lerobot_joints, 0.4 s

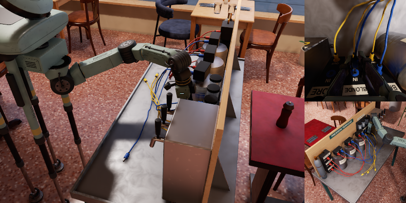R joints -38 106 79 74 -94 -97 -37, 856 6 173, 20 5 -98, -1 100 5, 15. Torso joints 571. Base. Camera 978 -901 922, -24 75 -62, 95 30 0
{"j1.pos": -38.3, "j2.pos": 106.4, "j3.pos": 79.5, "j4.pos": 74.2, "j5.pos": -93.7, "j6.pos": -97.2, "j7.pos": -37.4, "grip.pos": 13, "t1.pos": 570.7, "forward.pos": 0.0, "left.pos": 0.0, "turn_left.pos": 0.0}

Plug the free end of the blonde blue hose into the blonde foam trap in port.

{"j1.pos": -35.3, "j2.pos": 106.2, "j3.pos": 80.5, "j4.pos": 69.1, "j5.pos": -92.8, "j6.pos": -97.8, "j7.pos": -35.8, "grip.pos": 0, "t1.pos": 570.7, "forward.pos": 0.2, "left.pos": 0.0, "turn_left.pos": 0.0}
